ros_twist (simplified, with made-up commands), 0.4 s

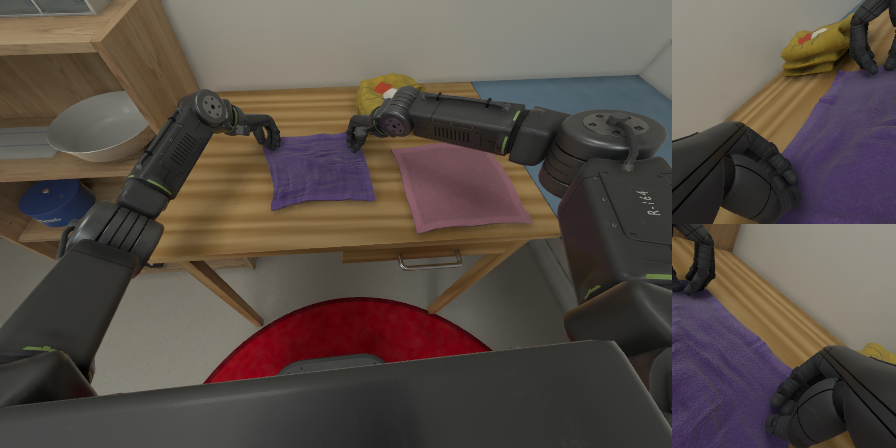R 655 -106 798, 4 22 -98, 96 27 10, 6, tips 12 30 104, 17 49 105, 3 48 105, -11 49 102, -24 50 92. L 685 102 794, -4 -27 -96, -83 54 -12, 2, tips 13 -33 103, 18 -47 105, 4 -48 104, -10 -49 101, -23 -45 92. Base. Head -6 57. Camera 122 -8 1264, 54 -5 -84, -10 -100 0

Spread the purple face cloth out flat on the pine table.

right_twist: {linear: {x: 0.002, y: 0.001, z: 0.014}, angular: {x: 0.00, y: 0.00, z: 0.00}}
right_gripper: {position: 0.007}
right_thumb: {thumb_x: 0.000, thumb_y: 0.000, thumb_z: 0.000}
right_index: {index_x: 0.000, index_y: 0.000, index_z: 0.000}
right_middle: {middle_x: 0.000, middle_y: 0.000, middle_z: 0.000}
right_ring: {ring_x: 0.000, ring_y: 0.000, ring_z: 0.000}
right_little: {little_x: 0.000, little_y: 0.000, little_z: 0.000}
left_twist: {linear: {x: 0.002, y: 0.000, z: 0.022}, angular: {x: 0.00, y: 0.00, z: 0.00}}
left_gripper: {position: 0.005}
left_thumb: {thumb_x: 0.000, thumb_y: 0.000, thumb_z: 0.000}
left_index: {index_x: 0.000, index_y: -0.002, index_z: 0.001}
left_middle: {middle_x: 0.000, middle_y: 0.000, middle_z: 0.000}
left_ring: {ring_x: 0.000, ring_y: 0.000, ring_z: 0.000}
left_little: {little_x: 0.000, little_y: 0.000, little_z: 0.000}
cmd_vel: {linear: {x: 0.000, y: 0.000}, angular: {z: 0.000}}
head: {pan: 0.00, tilt: 0.00}
